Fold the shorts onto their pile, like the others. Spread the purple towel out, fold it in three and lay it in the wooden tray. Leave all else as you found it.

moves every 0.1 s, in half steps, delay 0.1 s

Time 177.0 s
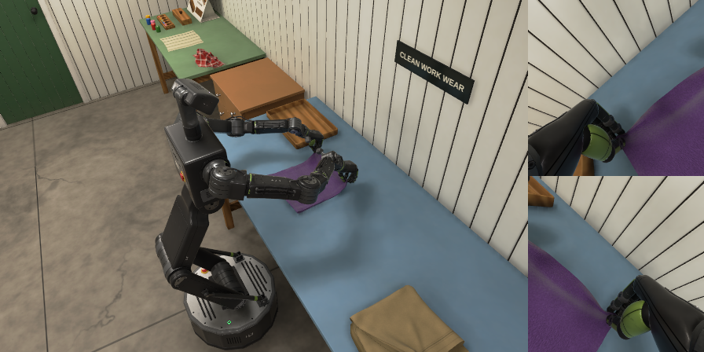C542 R570834610507600504584492554000t515533624i522547625m503546625r488547622l473549610e518769526 L540834668507600503408508461000t516466624i522451625m503455624r488453622l472451610e437791670

R470458483506498492500 L467458483504502491500e470500527
R463460480506496492500 L463460480504504491500
R458462476506496492500 L459462477503504490500
R456468475506496492500e497490453 L457468478503502490500
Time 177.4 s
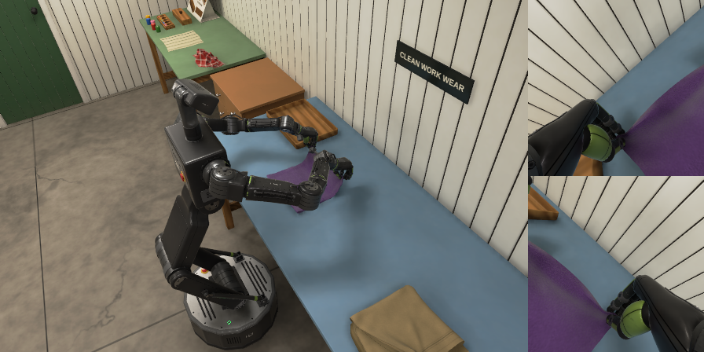C542 R563825606513599509582484555000t515533624i522547625m503546625r488547622l473549610e518767515 L533825664515599506408516464000t516465624i522451625m503455624r488453622l472451610e429792675

R455474474506498492500e495496456 L454474478504502491500
R453478473507498490500e494498458 L452476474504504491500
R450482473507496490500e490504456 L450480473504504488500
R449482472507496490500e488508456 L447484474504504488500
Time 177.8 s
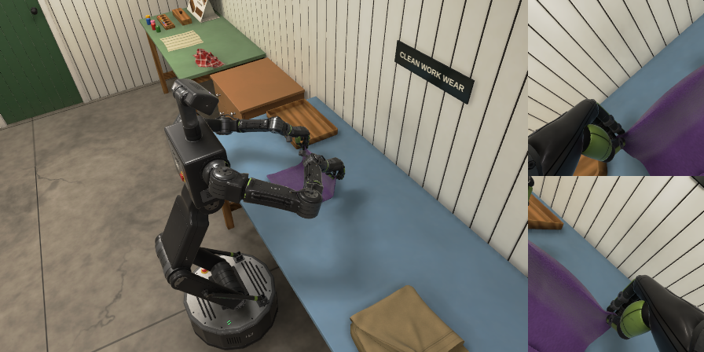C542 R553821601520597514579475556000t515533624i522547625m503546625r488547622l473549610e516766505 L523820659523597509409525466000t516465624i522451625m503455624r488453622l472451610e420795679

R447484471507496490500e486508458 L447486474504504488500
R447490471507496490500 L447490474504504488500
R449496472507496490500 L446494472504504488500
R450504473507498490500 L447502474504504491500
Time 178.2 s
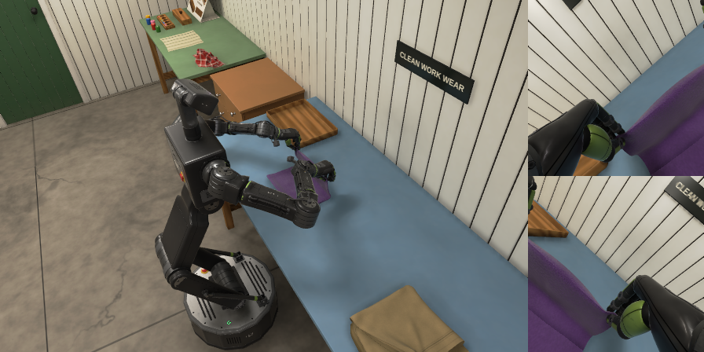C542 R542818595527594520575466557000t515534624i522548625m503546625r488547622l473549610e513769496 L512818653533594511411534469000t516465624i522451625m503455624r488453622l472451610e409797681

R451512472507498490500 L452512474504504491500
R452520474507496490500 L453522476503504490500
R453526476506496492500e480520473 L452526474503502490500
R456528475508498493500e479520477 L455530477504502491500i496519491
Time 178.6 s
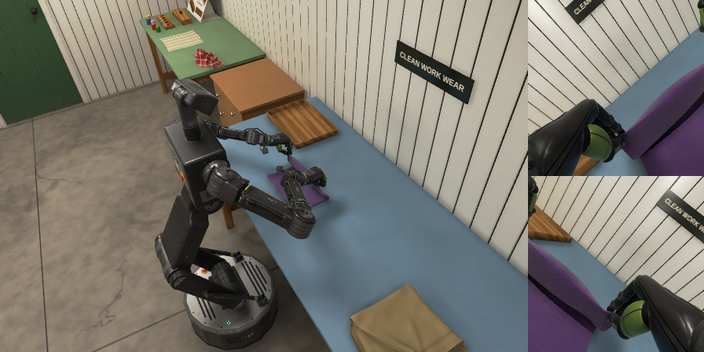C542 R532823590533591526571458556000t516534624i522548625m503546625r488547622l473549610e508774489 L502822648540591512414542472000t516465624i522451625m503454624r488453622l472451610e398801680

R461530479508498493500e480524480 L459532477504504491500
R464532481506498492500e480526483 L464532481503504490500
R467530483506498492500 L467530483503502490500
R471530486506498492500 L471532486503502492500
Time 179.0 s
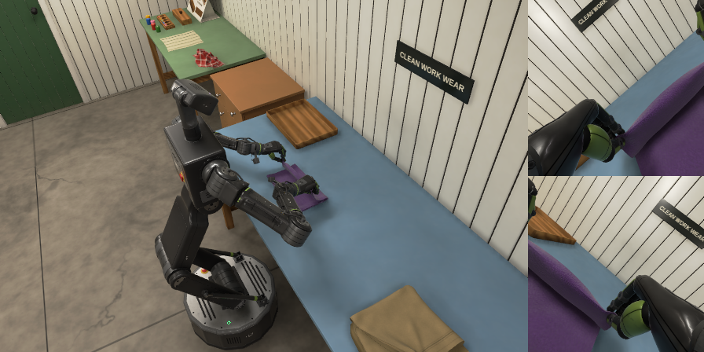C542 R525829586538587531568451555000t516534624i522548625m503546625r488547622l473549610e504779485 L495829644547587514417549475000t516465624i522451625m503454624r488453622l472451610e388804677

R473534485505498494500 L473534485503502492500e470506490
R478534489506498495500 L477534488502502494500
R480534490505498496500 L480534490502502494500
R482532491504500495500 L482532491502502494500
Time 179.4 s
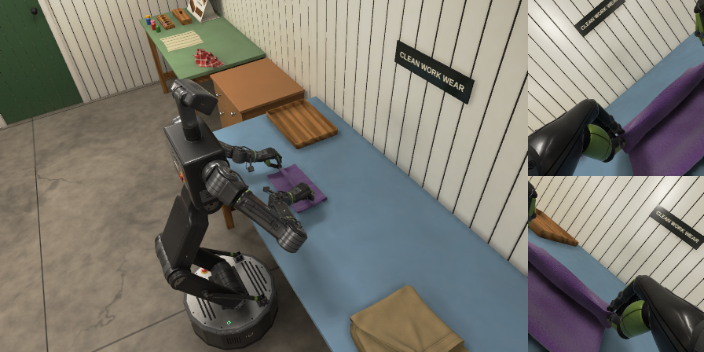C542 R521837583541584535565446554000t516534624i522548625m503546625r488547622l473549610e500784483 L490837642551585515419553477000t516465624i522451625m503454624r488453622l472451610e382805675

R486528492504500495500 L484528491502502494500
R491518496 L491518496
hold
hold
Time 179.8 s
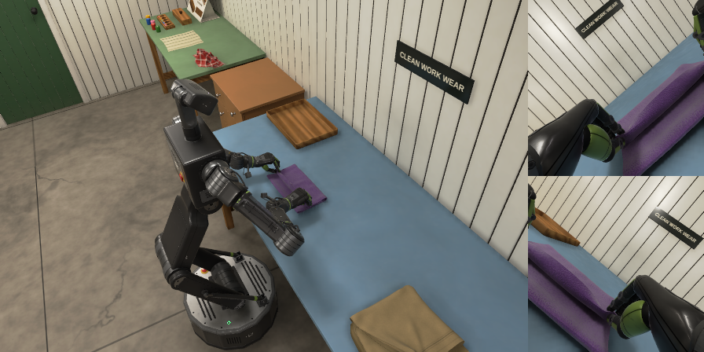C542 R519841583543583536564444553000t516534624i522548625m503546625r488547622l473549610e498787483 L488841641554583515420556478000t516465624i522451625m503454624r488453622l472451610e379807672

hold
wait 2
R500498500 L500498503
hold
hold
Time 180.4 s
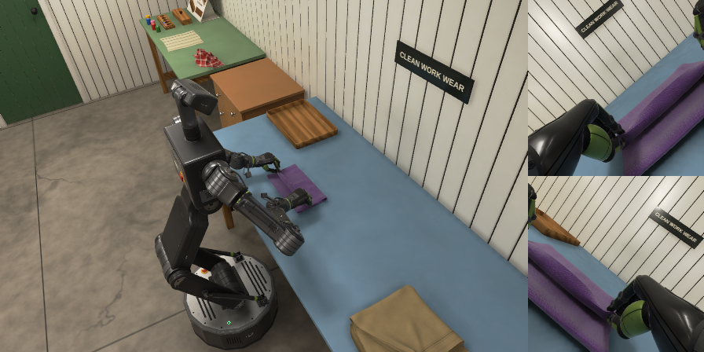C542 R519841583543583536564444553000t516534624i522548625m503546625r488547622l473549610e498787483 L489841641554583515420556478000t516465624i522451625m503454624r488453622l472451610e379806673

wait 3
Rt503530487 Lt503470487
R500498500496500502500t502526490i497487494m501496497r499503500l499503500 L500498500498500503500t502475490i497514493m502504497r499497500l499497500
R500498500492500507500t501508497i499506501m501510501r499514502l497513501 L500498500497500508500t500493497i499498499m501490501r498482503l498487501
R500498500492500511500t499489501i498521501m500521502r499523501l498524501 L502498501496498512500t499512501i499480501m500474503r499477501l499476500
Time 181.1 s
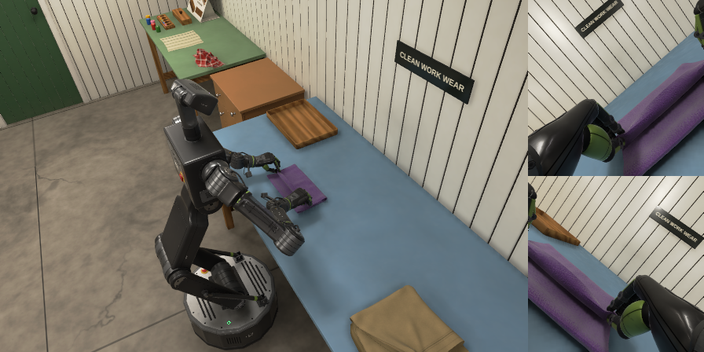C542 R519841583542584534565446554000t516535624i524548625m503548625r487549622l472551610e499786483 L489841641552584514419554477000t516464624i523450626m504453625r487451622l472449610e380806673

R502498501492500511500t499483501i498521501m500521501r500522500l501522500 L500498500495498516500t499519501i499477500m500476501r500479499l500478500
R502498501489500512500t499481501i498521499m501514499r501514499l502513499e516484509 L502496501495500516500t500519501i498480499m500483499r501488499l502486499
R499498502488500513500t500491500i499511499m501510499r501508499l502507499 L502498501495500516500t500509500m501492498r501493499l502493499
R499498502488500513500t500498500i499505499 L502498501495500516500t500502500i499497500
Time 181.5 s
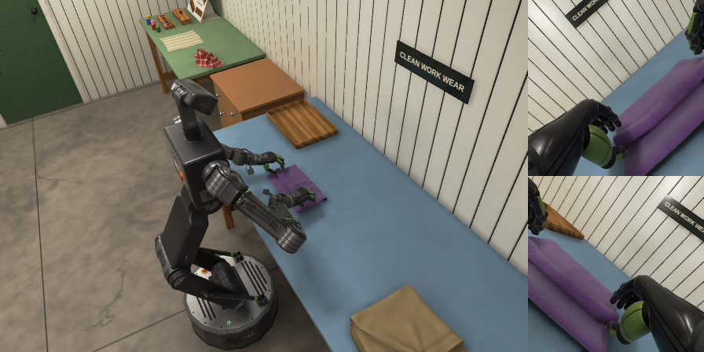C542 R519841583534590528569456558038t515519625i521573626m504570626r487573622l472575610e502783485 L489841642542590512414544475040t515481624i521426625m504427625r487427622l472425610e385805675

R500498500488500513500 L500498500494500518500m500499500
R502498501489500514500 L500498500495500516500
R502498501490500513500 L500498500495500516500
R500498500490500510500 L500498500497500515500
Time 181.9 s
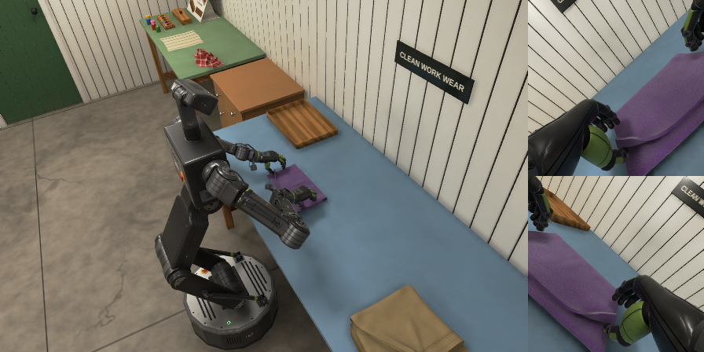C542 R519842583524595520573469561042t515518625i521576625m504575626r487576622l473577610e504780487 L489841641530595508409532474042t515482624i521425626m504425625r487424622l473422609e389804677

R500498500491500508500 L500498500497500510500
L500498500498500506500
R497498500499500502500
R497498500
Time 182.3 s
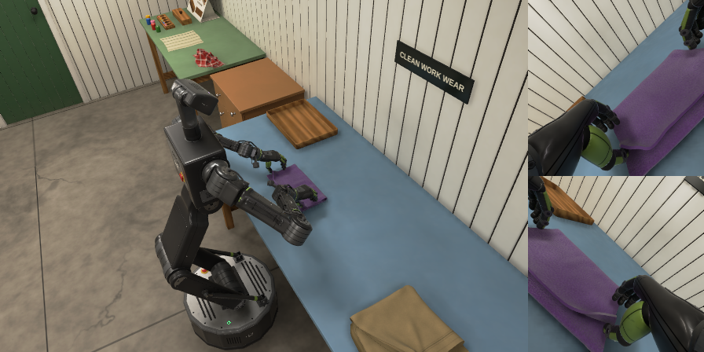C542 R519842583519597516575475562042t515518625i521576625m504575626r487576622l473577610e506779488 L489842641523597506407524474042t515482624i521425626m504425625r487424622l473422609e392803678

hold
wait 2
L497500500
hold
L498500499
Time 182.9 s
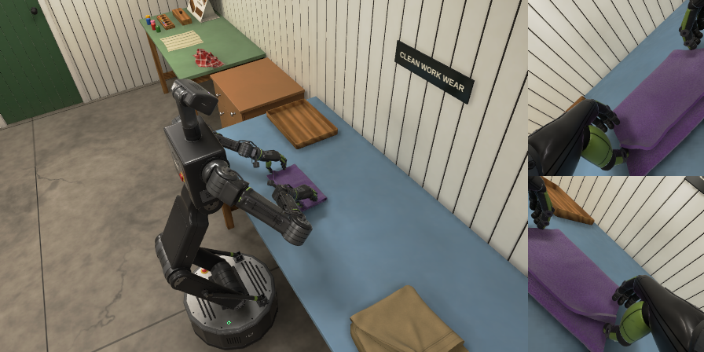C542 R519842583519597516575476562042t515518625i521576625m504575626r487576622l473577610e506779488 L489842641523597506407524474042t515482624i521425626m504425625r487424622l473422609e391803678

L498498499
hold
hold
R497500500495500506500 L498500499498500509500
R499502502489500512500 L500502497495498516500
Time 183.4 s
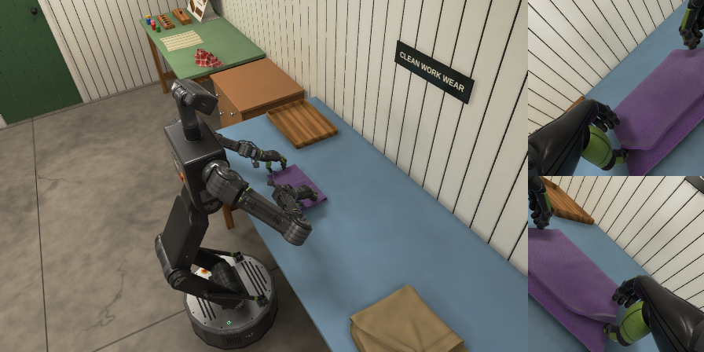C542 R519842583517598514575478562042t515518625i521576625m504575626r487576622l473577610e506779488 L489842641521598506406522474042t515482624i521425626m504425625r487424622l473422609e392803678

R499502502485500517500 L501502498493500520500
R497502500484500518500e521478523 L501502498493500522500e534490508
R496502499483500520500 L497504498494500525500
R493502500483500520500 L494502495494498525500
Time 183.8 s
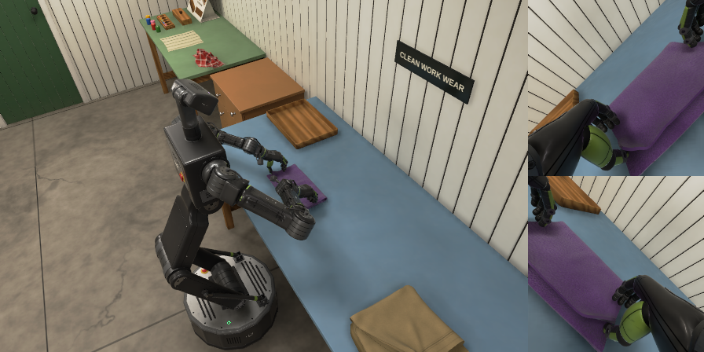C542 R518843583504600503577495564042t515518625i521576625m504575626r487576622l473577610e510775493 L488843641504600501404505473042t515482624i521425626m504425625r487424622l473422609e399801679

R488500496487498515500 L490500493494500518500
R485498494493498510500 L486498489496500512500
R478498489496500505500 L480496487498500506500
R471498486498502503500 L472496484499500504500
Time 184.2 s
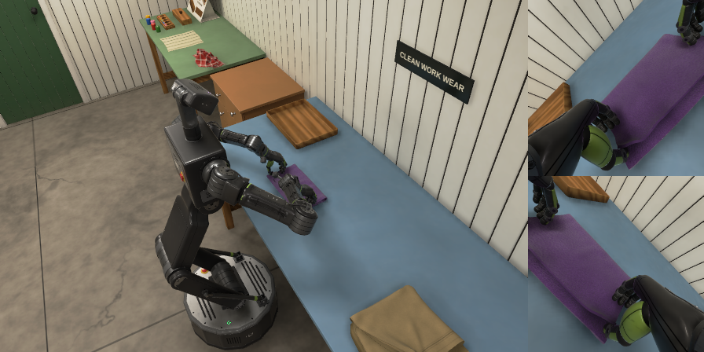C542 R515843581495600496576506564042t515518625i521576625m504575626r487576622l473577610e511774494 L485843639494600498404494473042t515482624i521425626m504425625r487424622l473422609e402801678

R467498483498500503500 L467498483
R467498483 L467498483500500503500
R467496483499500502500 L469498482
R469494485 L470496483499500502500
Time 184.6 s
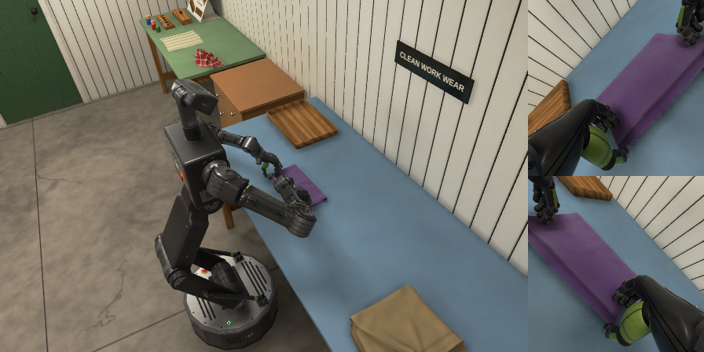C542 R508843578494600495576508564042t515518625i521576625m504575626r487576622l473577610e510775492 L478843635492600498404492473042t515482624i521425626m504425625r487424622l473422609e399802678

R472492487e499496494 L472492484
R474490488 L475490484
R480486493501500498500 L481486489501500498500
R486484495502500497500 L488484493501500496500
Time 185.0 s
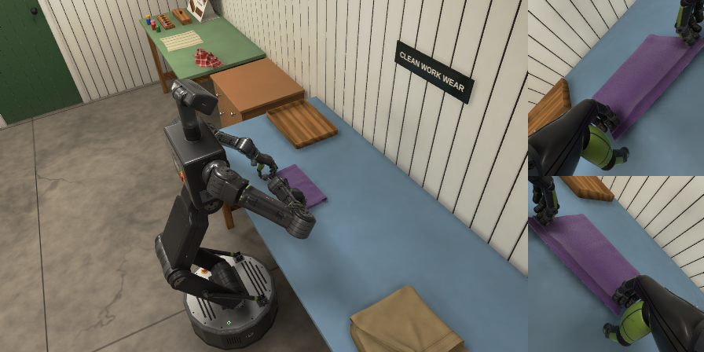C542 R503841575494600495577508564042t515518625i521576625m504575626r487576622l473577610e509774491 L473841632492600498404492473042t515482624i521425626m504425625r487424622l473422609e396803678

R491478496502500497500 L494480495501500496500
R492476497502500497500 L495476496501500496500
R496474499502500497500 L495474496501500496500
R497476500502500497500 L497476498502500497500e505494506
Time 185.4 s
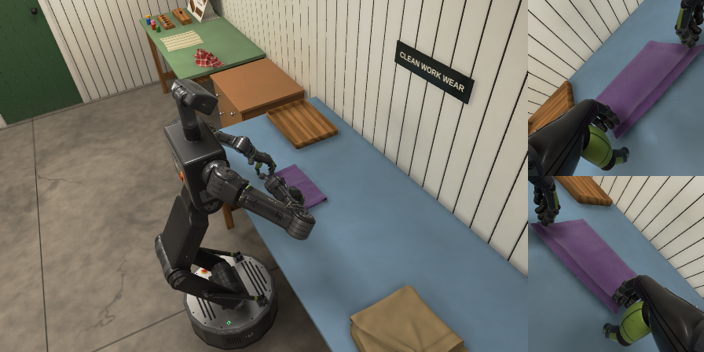C542 R502837575496600497577505564042t515518625i521576625m504575626r487576622l473577610e509773489 L472837631496600498404496473042t515482624i521425626m504425625r487424622l473422609e396802679

R498484499502500497500 L498484499501500498500e506494505
Le502496504
hold
hold
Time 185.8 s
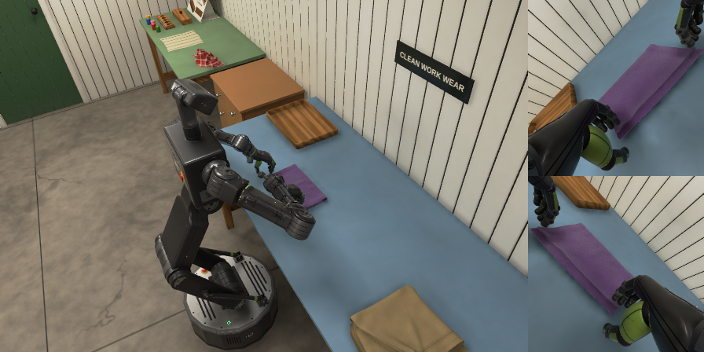C542 R502835575498600498577503564042t515518625i521576625m504575626r487576622l473577610e509772489 L472835631496600499404496473042t515482624i521425626m504425625r487424622l473422609e397801679

hold
R502498507501500498500t500495500i500505500m500505500r500505500l500505500 L506500499501500496500t500505500i500495500m500495500r500495500l500495500
R507500515505500496500 L516500499500500493500
R510500520508500493500 L520500500502500491500
R511502518508500493500 L522500501501500488500
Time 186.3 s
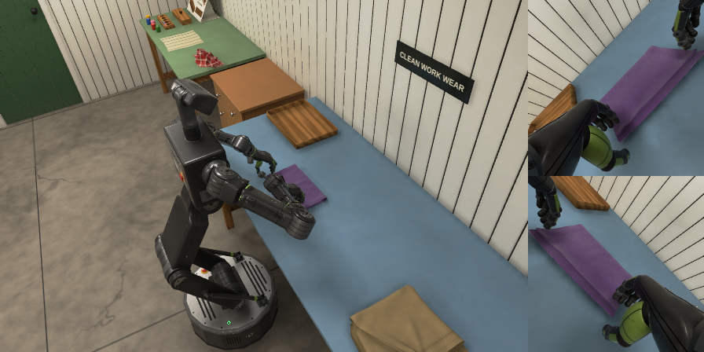C542 R503835577499600500577500564050t515514625i521580625m504579626r487580622l473582610e509774490 L475835631500600499404499473050t515486624i521420626m504421625r487420622l473418609e397802679

R511504518509500494500 L521504498501500488500
R510506517510500493500 L518506499501500488500
R508506513510500493500 L516508499500500487500
R506508512510500493500 L513510500500500487500
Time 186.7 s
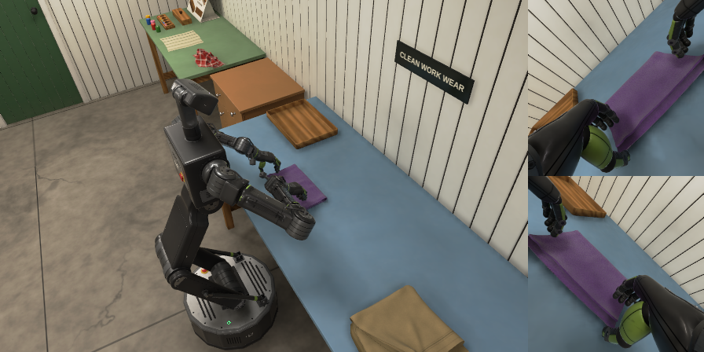C542 R506837581505600507577492564051t515514625i521580625m504580626r487581622l473582610e508776491 L480837631508600500404508473051t515486624i521420626m504420625r487420622l473417609e396803677

R506512509508500493500 L510512500502500491500
R502516507505500494500 L507514500502500494500
R502518504504500495500 L506518499502500494500
R502520504e499508504 L503520500502500494500
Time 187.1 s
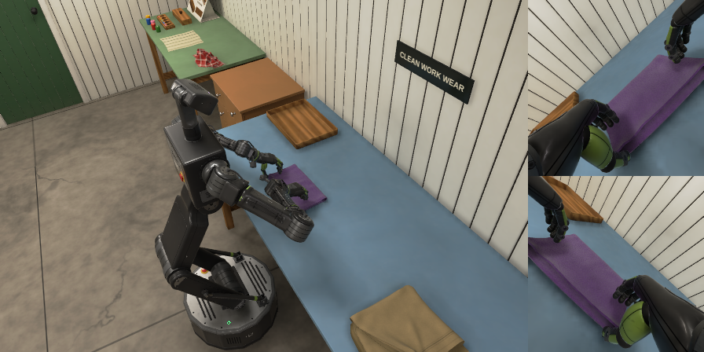C542 R508840583509599512576485563051t515514625i521580625m504580626r487581622l473582610e507779491 L483840632514599501405514472052t515486624i521420626m504420625r487420622l473417609e395804676

R500520503502500497500e499508504 L501520498501500496500
R499516502502500497500e496510502 L500518500501500496500
R498510499e496508499
R500502500501502498500e500502500 L497502500
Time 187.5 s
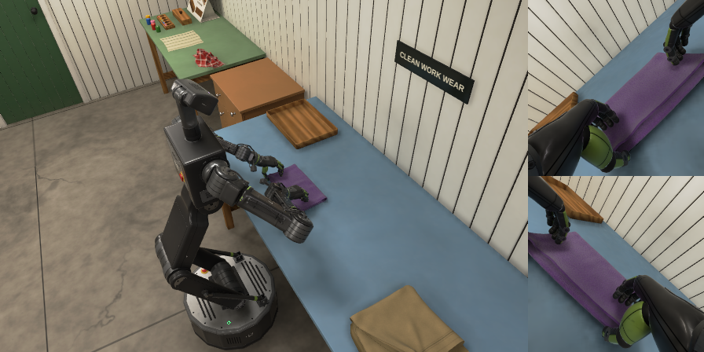C542 R508844584511599513576483563051t515514625i521580625m504580626r487581622l473582610e507781491 L483844632518598501405517473052t515486624i521420626m504420625r487420622l473417609e393806675

hold
hold
R498502499 L498502499
R498506499 L498506499
